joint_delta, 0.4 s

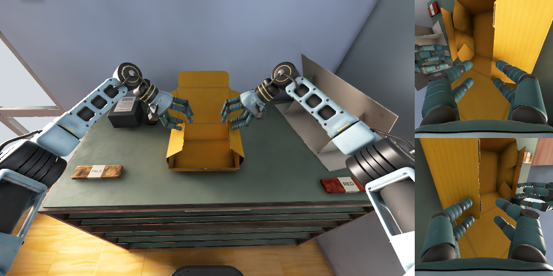R joints 69 30 -58 68 -79 80 119, 583 -80 959, -1 67 -74, -1 74 67, 38, tips 18 -27 132, 19 27 131, -19 27 131, -19 -27 131. L joints 68 31 -58 69 -79 80 121, 581 82 959, 0 -67 -75, 0 75 -67, 38, tips 19 27 131, 19 -27 131, -19 -27 131, -19 26 131. Torso joints 664. Base. Head 0 48. Camera 133 0 1363, 67 0 -74, 0 -100 0

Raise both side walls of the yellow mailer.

R497481492498492483511499t501501499i500500500m500500500r500499500 L498480492496491483510499t500500500i500501500m500500500r500501500 B500500500
